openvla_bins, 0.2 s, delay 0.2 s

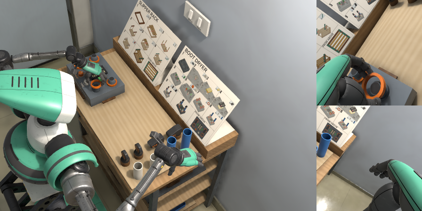R 95 235 1457, -5 63 77, 84 -39 38, 96, tips 15 -12 123, 21 106 124, 4 106 125, -13 107 122, -28 104 102. L -330 -120 1988, -4 64 77, -100 1 -6, 50, tips 15 -14 124, 24 -79 125, 6 -79 125, -10 -43 56, -22 -42 51. Base. Camera 2378, 5 -63 -77

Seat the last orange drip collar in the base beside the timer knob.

128 128 128 128 128 128 255 128 128 128 128 128 128 128 128 128 128 128 128 128 128 128 128 128 128 129 128 128 93 128 128 128 128 128 128 128 128 128 128 128 128 128 128 128 128 128 128
